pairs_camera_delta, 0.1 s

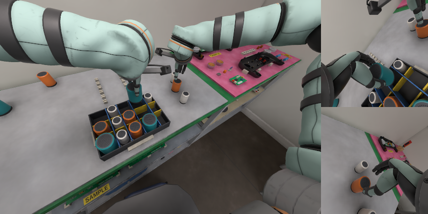R 86 -154 507, -8 60 80, 48 -68 56, 52, tips 13 7 104, 18 71 106, 3 72 106. L -91 -69 382, -8 60 80, 36 76 -54, 47, tips 13 -9 104, 18 -68 105, 3 -69 105. Base. Head -17 38. Camera 413, 8 -60 -79

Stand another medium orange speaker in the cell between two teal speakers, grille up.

R: position x=-1 y=+15 z=+19 rotation rx=+0.0 ry=+0.0 rz=-0.1 grip=-7 thumb thumb_x=+0 thumb_y=+5 thumb_z=+0 index index_x=+0 index_y=-3 index_z=+0 middle middle_x=+0 middle_y=-4 middle_z=+0 | L: position x=+2 y=+2 z=+12 rotation rx=-0.6 ry=-0.5 rz=+0.3 grip=-15 thumb thumb_x=+0 thumb_y=-20 thumb_z=-3 index index_x=-1 index_y=+13 index_z=-2 middle middle_x=+1 middle_y=+8 middle_z=-2 | base forward=+0 left=+0 turn_left=+0.0
